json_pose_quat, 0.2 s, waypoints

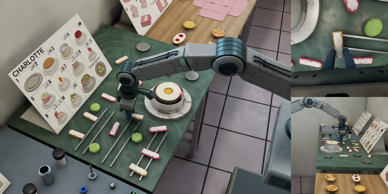R 712 147 38, 0 0 -100, -15 99 0, 22. Base. Camera 319 898 1065, 27 -62 -74, -92 -39 -1
{"arm": {"position": [0.712, 0.147, 0.038], "rotation": [0.002, -0.073, 0.997, 0.000], "gripper": 0.022}, "base": [0.000, 0.000, 0.000]}

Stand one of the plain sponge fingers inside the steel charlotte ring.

{"arm": {"position": [0.693, 0.116, 0.088], "rotation": [0.114, -0.053, 0.991, -0.041], "gripper": 0.021}}
